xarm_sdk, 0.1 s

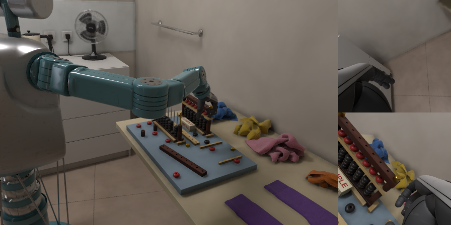R 545 -499 935, 0 1 -100, 97 -23 0, 19, tips 17 23 106, 17 71 108, 6 44 74. L 317 345 825, -14 -1 -99, -99 0 14, 96, tips 15 12 123, 21 -106 124, 4 -106 125. Base. Camera -330 -959 1385, 74 54 -40, 61 -79 4
right.set_servo_cartesian([544.9, -499.4, 935.1, -179.8, -0.5, 77.0])
right.set_gripper_position(170)
right.move_thumb(17.1, 23.1, 106.1)
right.move_index(16.7, 70.8, 107.9)
right.move_middle(6.4, 43.7, 74.2)
left.set_servo_cartesian([317.4, 344.7, 824.7, 172.0, -0.3, -89.9])
left.set_gripper_position(850)
left.move_thumb(15.1, 12.0, 123.1)
left.move_index(21.2, -105.6, 124.2)
left.move_middle(4.1, -106.2, 125.3)
base.move(0.0, 0.0, 0.0)

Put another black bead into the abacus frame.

right.set_servo_cartesian([549.4, -512.4, 884.1, -179.9, 0.0, 79.5])
right.set_gripper_position(175)
right.move_thumb(16.9, 23.0, 107.0)
right.move_index(16.6, 70.8, 107.1)
right.move_middle(6.5, 43.8, 73.6)
left.set_servo_cartesian([317.6, 344.8, 824.9, 172.0, -0.3, -89.9])
